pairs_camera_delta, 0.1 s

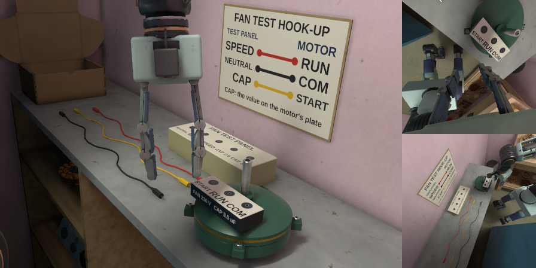R -40 43 581, 4 99 16, 100 -5 3, 53. Base. Camera 429, 5 -93 -38

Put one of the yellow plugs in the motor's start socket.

position x=-11 y=-15 z=+43 rotation rx=-5.1 ry=-5.2 rz=-3.7 grip=-9 | base forward=+0 left=+0 turn_left=+0.0
